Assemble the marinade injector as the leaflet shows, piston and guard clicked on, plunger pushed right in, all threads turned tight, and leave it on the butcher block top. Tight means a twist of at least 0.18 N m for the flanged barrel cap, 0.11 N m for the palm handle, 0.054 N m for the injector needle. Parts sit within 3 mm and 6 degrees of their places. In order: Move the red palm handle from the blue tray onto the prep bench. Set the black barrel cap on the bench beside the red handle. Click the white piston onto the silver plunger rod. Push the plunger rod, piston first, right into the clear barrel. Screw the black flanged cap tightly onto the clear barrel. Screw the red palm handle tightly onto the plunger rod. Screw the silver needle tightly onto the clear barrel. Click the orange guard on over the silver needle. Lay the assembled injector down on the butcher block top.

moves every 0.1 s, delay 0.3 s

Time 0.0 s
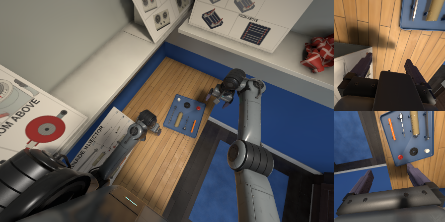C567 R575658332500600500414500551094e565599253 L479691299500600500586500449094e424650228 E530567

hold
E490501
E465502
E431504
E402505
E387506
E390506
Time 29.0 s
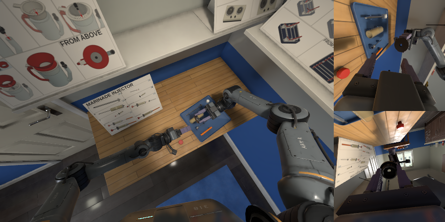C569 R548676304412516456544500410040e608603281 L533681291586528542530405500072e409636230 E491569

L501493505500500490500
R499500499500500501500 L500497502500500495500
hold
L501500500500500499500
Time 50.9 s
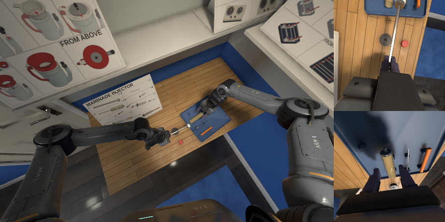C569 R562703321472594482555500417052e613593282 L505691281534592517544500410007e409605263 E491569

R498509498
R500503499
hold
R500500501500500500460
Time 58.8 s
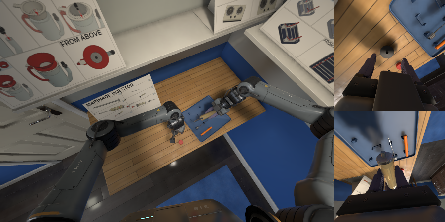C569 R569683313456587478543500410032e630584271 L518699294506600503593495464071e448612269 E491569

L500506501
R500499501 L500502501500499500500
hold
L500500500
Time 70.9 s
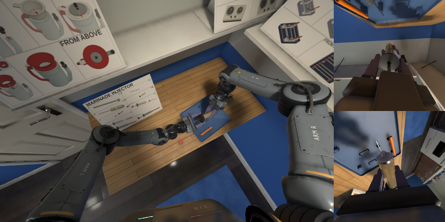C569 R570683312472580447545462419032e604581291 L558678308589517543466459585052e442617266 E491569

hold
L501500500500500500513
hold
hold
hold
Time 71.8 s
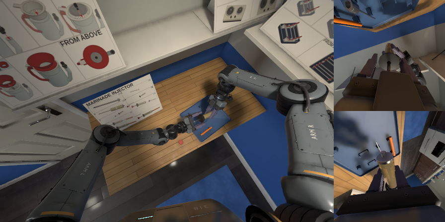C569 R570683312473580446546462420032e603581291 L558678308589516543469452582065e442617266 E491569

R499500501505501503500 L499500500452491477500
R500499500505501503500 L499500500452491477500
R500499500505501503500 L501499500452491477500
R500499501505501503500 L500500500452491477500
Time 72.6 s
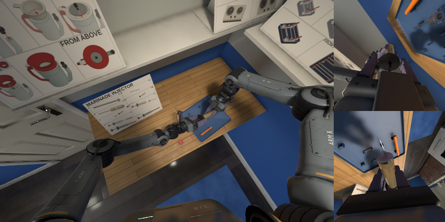C569 R570683312467584457545475415032e615580285 L559678308589517542461576552065e435629253 E491569

R500500500505501503500 L501500499452491477500
R499499500505501503500 L500500500452491477500
R500499500505501502500 L500500500452491477500
R500499501505501503500 L500500500452491477500e508511482
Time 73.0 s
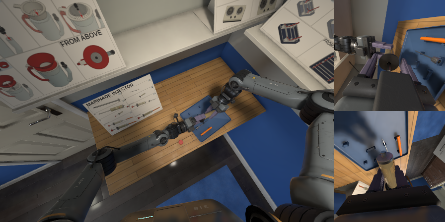C569 R570683313463586464545482412032e620579281 L558678307589517542491598480065e435636245 E491569

R500499501505501503500 L500500500452491477500
R500499501505501503500 L500500501452491477500
R500499501505501503500 L500500500452491477500
R500500500504501502500 L501499500452491477500
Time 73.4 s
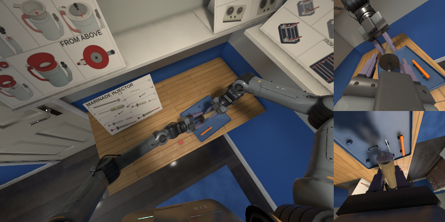C569 R569683313459587471544491411032e625579277 L558678307589517542527555421065e438642236 E491569

R500500500504501502500 L500500500452491477500
R500499501505501503500 L500500500453491477500
R500499501505501503500 L501500500453491476500e517504484
R500499501505501503500 L501500500452491477500
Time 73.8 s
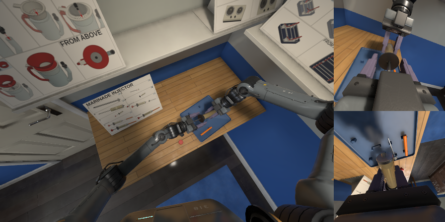C569 R569683313456587478543499410032e629579273 L558678307589517542545476414065e444646227 E491569

R499499501505501503500 L499500501452491477500
R500500500505501502500 L500500500452491477500
R500500500505501502500 L501500500452491477500
R500499501505501503500 L501500500452491476500e515499492
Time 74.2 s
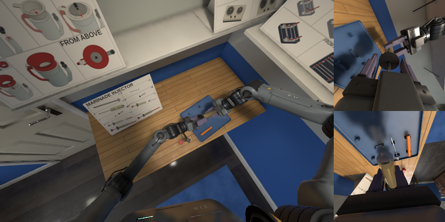C569 R569683313452586486542508409032e632579269 L558678308589516543533413463065e452648220 E491569

R500499501504501503500 L500500500455491478500e503500498
R500499500503501502500 L499500501473495487500
L500499501491498496500
R501499500500500500500
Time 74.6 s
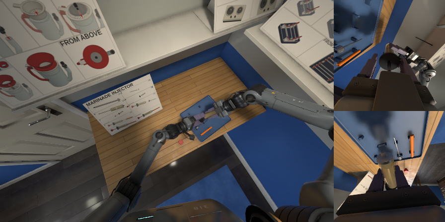C569 R569683314449586493540516410032e635579265 L559678307589516543499407537065e461648214 E491569

L500500500501500500460
L500500500501501500460
L500500500500500500460
hold
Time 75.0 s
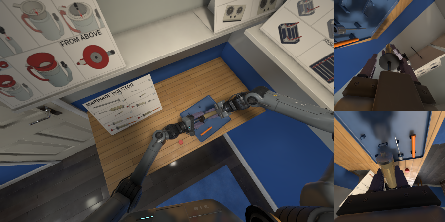C569 R569683313447585496539519410032e637579263 L558678308589517543487420559065e462648214 E491569

L500500500500500500500
L500500500500500500460
L500500500500500500490
L501501500500500500490
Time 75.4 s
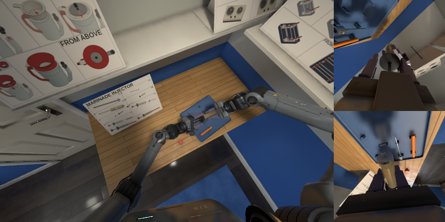C569 R569683313448585495539519410032e637579263 L558678308589516543486420558054e462648214 E491569

L502501501504501502490
R499499500498500499500 L502500500521504510500
R499499500496499498500 L501500500538507519500
R498499500495499498500 L500500501546509523500
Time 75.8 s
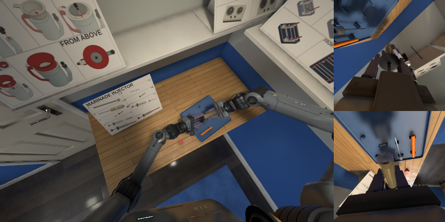C569 R569683313448585496539519410032e637579263 L558678308589516543487419557053e462648214 E491569

R499500499494499498500 L501500500548510524500e475498519
R499500499495499498500 L501500500548509524500
R499499499495499498500 L501500500548509524500
R500499499495500498500 L501500500548509524500
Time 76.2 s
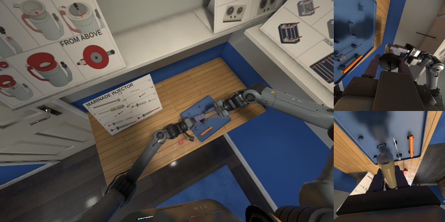C569 R570683314450586490541513410032e635579266 L559678308589516543516401503053e455648218 E491569

R499500500495500498500 L500500500548509524500
R499500499494500497500 L500500500548509524500
R500500499494500497500 L501500500548509524500
R500499500495500497500 L501500500548509523500e487489522
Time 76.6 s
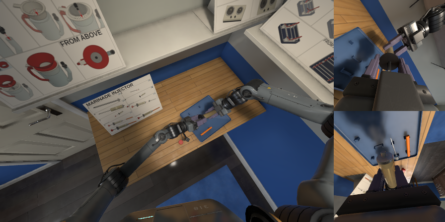C569 R570683313453587483543505410032e632579270 L559678308589516543543437435053e446646225 E491569

R500499500495500498500 L501500500548509523500
R499500500495500498500 L500500501548509524500
R499500500495500498500 L500500500548508523500
R500500500495500497500 L500500500548508523500
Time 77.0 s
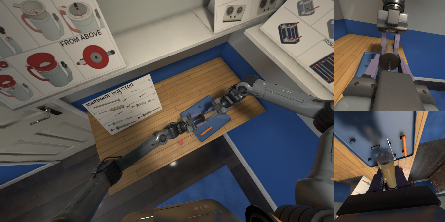C569 R570683313458587475544496410032e628580274 L559678308589516542540514410053e439642234 E491569

R500500499494500498500 L501500500548509523500
R500500500494500498500 L501499500548509523500e498485522
R500499500495500498500 L500499500548509523500
R500499500495500498500 L500499500548509522500
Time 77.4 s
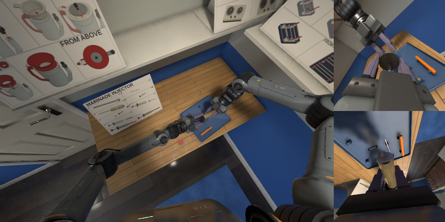C569 R570683313461586468545488412032e623580278 L559678308589517542511582444053e436637243 E491569

R501500499495500498500 L501500500548510522500
R500500500495500498500 L500499500549510523500
R500499500494499498500 L500499500549509523500e507483519
R500500500495499498500 L500499500548509522500
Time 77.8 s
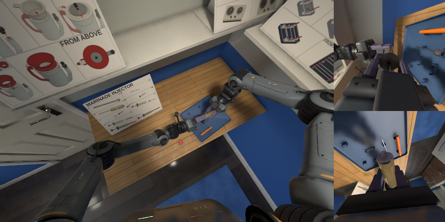C569 R570683312465585460545478414032e617580283 L559678308589518543470593523053e436628254 E491569

R501500500495499498500 L500500500548510523500
R501500499495499498500 L501500499548510523500
R501499500495499497500 L500500500548510523500
R501499499495499497500 L500500500547510523500e505492506
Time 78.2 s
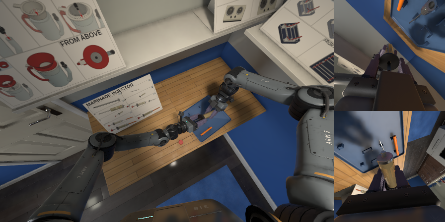C569 R570683312469582453546470416032e611581287 L559678308588517544453537580053e439621262 E491569

R500499500496499498500 L499500500544509522500e502496503
R500500499497499498500 L499500499528506514500
L500500500
hold
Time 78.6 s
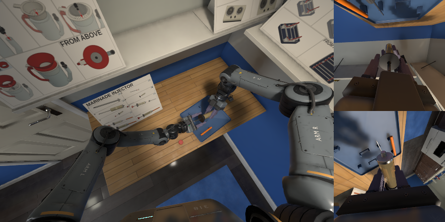C569 R570683312471580448545464419032e606582290 L559678308589516543463468587053e442618265 E491569

hold
L500500500502500501500
L500500500502500501513
hold
